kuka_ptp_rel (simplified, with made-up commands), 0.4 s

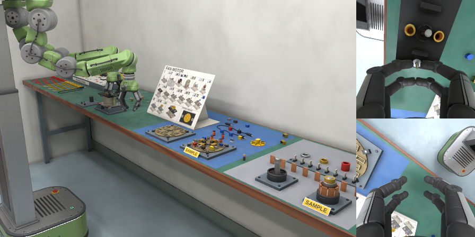R joints 37 -22 74 51 133 130 -32, 395 -441 108, -1 0 -100, -61 79 0, 34, tips 19 -25 147, 18 25 147, -18 25 147, -18 -25 147. L joints -42 20 37 43 44 -125 -84, 471 -154 102, 0 0 -100, 98 17 0, 12, tips 18 16 131, 18 -12 132, -18 -7 128, -18 7 128. Torso joints 751. Base. Camera -586 -2053 641, 60 74 -30, 78 -63 -2

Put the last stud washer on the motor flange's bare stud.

R: GRIP(34.0)
L: PTP_REL {A1 -0.01, A2 0.04, A3 -0.01, A4 -0.05, A5 -0.03, A6 0.03, A7 -0.01}
L: GRIP(17.3)
L: SET_thumb({thumb_x 0.0, thumb_y 5.2, thumb_z 1.2})
L: SET_index({index_x 0.0, index_y -6.1, index_z 2.3})
L: SET_middle({middle_x 0.0, middle_y -3.9, middle_z 0.9})
L: SET_ring({ring_x 0.0, ring_y 3.9, ring_z 0.9})
